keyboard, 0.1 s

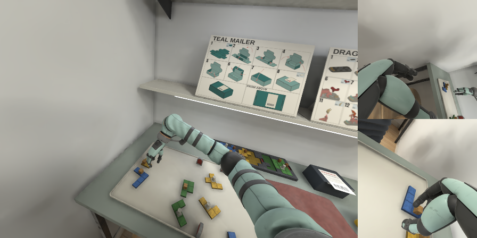R -56 454 375, 0 100 -1, -73 0 -69, 15, tips 13 20 105, 13 59 105, 5 36 62. L -278 411 -208, 60 -15 79, 65 -47 -59, 81, tips 13 10 103, 18 -89 104, 3 -90 105. Base. Head -33 18. Camera 525, 6 49 87, 99 -12 0

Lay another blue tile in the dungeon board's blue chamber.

R> a17 f8 s2 q4 x1
